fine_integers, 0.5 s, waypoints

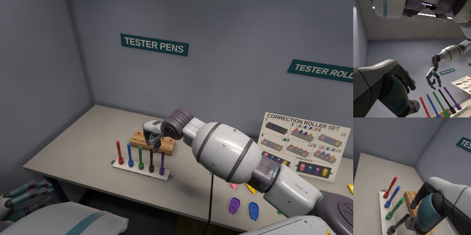R 574 -121 1037, 5 7 -100, 64 76 9, 13, tips 22 34 154, 23 82 155, 9 53 91. L 293 177 966, 78 -57 -26, -21 15 -97, 30, tips 22 -33 154, 30 -83 155, 6 -84 154. Base. Camera 74 -304 1598, 79 13 -60, 23 -97 8
57409,-12115,103694,10602,29272,1338,1269,2153,3440,15355,2292,8196,15489,905,5302,9088,29265,17700,96618,-9697,19047,-14600,2964,2164,-3318,15367,2965,-8291,15452,603,-8353,15437,0,0,0

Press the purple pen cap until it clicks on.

57420,-12108,105042,10613,29283,1325,1313,2397,3548,15355,2286,8391,15536,878,5414,9351,29325,17675,96567,-9699,19050,-14598,2981,2178,-3318,15372,2962,-8318,15425,556,-8349,15442,1,19,1
